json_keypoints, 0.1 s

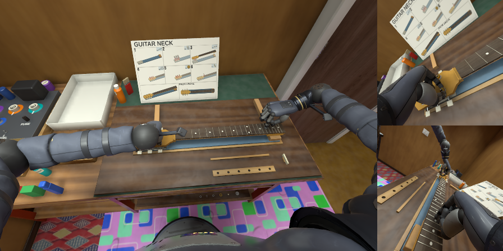R 469 -396 931, -6 34 -94, 9 94 33, 0, tips 21 44 80, 19 40 121, 6 43 75, -10 40 66, -22 39 60. L 475 53 922, 0 0 -100, -100 1 0, 0, tips 15 -36 124, 16 -58 125, 7 -44 70, -10 -40 62, -21 -39 56. Base. Head -9 54. Camera 120 -11 1493, 58 -9 -81, -16 -99 0
{"right": {"points": [476.2, -436.7, 1044.2, 467.7, -405.8, 928.1, 469.4, -387.0, 934.7], "thumb": [21.0, 44.2, 80.2], "index": [18.6, 40.2, 121.3], "middle": [5.8, 43.2, 74.5], "ring": [-10.0, 40.2, 66.0], "little": [-22.0, 38.8, 60.1]}, "left": {"points": [475.4, 52.4, 1042.5, 464.8, 53.0, 922.5, 485.1, 52.7, 922.4], "thumb": [15.4, -35.6, 124.0], "index": [15.8, -58.2, 124.9], "middle": [6.5, -43.5, 70.3], "ring": [-9.7, -40.4, 62.3], "little": [-20.8, -39.4, 55.7]}, "base": [0.0, 0.0, 0.000], "head": [-0.157, 0.943]}

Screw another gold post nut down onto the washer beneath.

{"right": {"points": [476.9, -436.5, 1040.3, 467.8, -405.8, 924.2, 469.6, -386.8, 930.9], "thumb": [21.0, 44.3, 80.3], "index": [17.9, 41.0, 121.3], "middle": [5.8, 43.1, 74.6], "ring": [-10.0, 40.2, 65.9], "little": [-22.5, 38.3, 60.5]}, "left": {"points": [475.4, 51.5, 1040.4, 466.6, 56.9, 920.5, 484.2, 47.3, 920.4], "thumb": [15.7, -46.7, 120.4], "index": [17.0, -48.0, 121.7], "middle": [6.5, -43.5, 68.2], "ring": [-9.7, -40.4, 59.6], "little": [-20.3, -39.7, 53.5]}, "base": [0.0, 0.0, -0.001]}
